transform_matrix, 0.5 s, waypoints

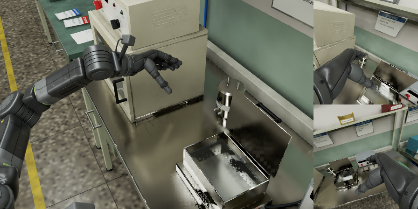R 317 -72 499, 42 64 -64, 86 -50 8, 96, tips 15 -12 123, 21 106 124, 4 106 125, -13 107 122, -28 104 102. L 541 394 393, 63 -48 -61, -66 -75 -9, 96, tips 15 12 123, 21 -106 124, 4 -106 125, -13 -107 122, -28 -104 102. Camera 205 -239 907, 31 69 -65, 90 -44 -5
right matrix: 0.268 0.865 0.425 0.317 0.590 -0.496 0.637 -0.072 0.761 0.080 -0.643 0.499; gripper: 0.096; thumb: 0.015 -0.012 0.123; index: 0.021 0.106 0.124; middle: 0.004 0.106 0.125; ring: -0.013 0.107 0.122; little: -0.028 0.104 0.102
left matrix: 0.409 -0.660 0.631 0.541 -0.459 -0.746 -0.482 0.394 0.789 -0.092 -0.608 0.393; gripper: 0.096; thumb: 0.015 0.012 0.123; index: 0.021 -0.106 0.124; middle: 0.004 -0.106 0.125; ring: -0.013 -0.107 0.122; little: -0.028 -0.104 0.102

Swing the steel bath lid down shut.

right matrix: 0.268 0.865 0.424 0.318 0.589 -0.496 0.638 -0.072 0.762 0.079 -0.643 0.499
left matrix: 0.118 -0.838 0.533 0.657 -0.860 -0.354 -0.367 0.288 0.496 -0.415 -0.763 0.369
